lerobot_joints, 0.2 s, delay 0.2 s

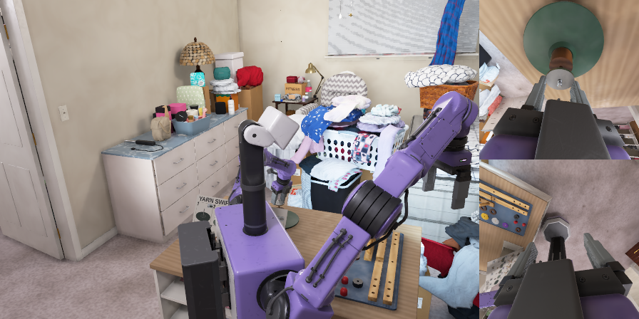R joints 153 9 44 54 27 -140 83, 496 -132 1339, 0 0 -100, 0 -100 0, 94. L joints 145 62 -22 60 -37 -64 -81, 348 788 912, -12 30 -94, -92 -38 0, 49. Torso joints 752. Base. Camera -139 -860 1770, 17 92 -34, 98 -20 -6
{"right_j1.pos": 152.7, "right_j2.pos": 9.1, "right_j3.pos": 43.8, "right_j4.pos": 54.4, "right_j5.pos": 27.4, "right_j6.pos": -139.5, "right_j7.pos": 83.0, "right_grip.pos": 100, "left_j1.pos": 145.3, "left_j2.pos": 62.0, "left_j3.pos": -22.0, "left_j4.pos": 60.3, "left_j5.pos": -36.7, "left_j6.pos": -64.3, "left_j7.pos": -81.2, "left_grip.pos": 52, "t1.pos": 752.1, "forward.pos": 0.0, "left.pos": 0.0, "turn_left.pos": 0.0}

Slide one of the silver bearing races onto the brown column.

{"right_j1.pos": 152.6, "right_j2.pos": 9.0, "right_j3.pos": 43.8, "right_j4.pos": 54.2, "right_j5.pos": 27.5, "right_j6.pos": -139.7, "right_j7.pos": 83.0, "right_grip.pos": 100, "left_j1.pos": 141.4, "left_j2.pos": 66.2, "left_j3.pos": -16.0, "left_j4.pos": 54.9, "left_j5.pos": -33.3, "left_j6.pos": -67.3, "left_j7.pos": -85.4, "left_grip.pos": 42, "t1.pos": 752.1, "forward.pos": 0.0, "left.pos": 0.0, "turn_left.pos": 0.0}
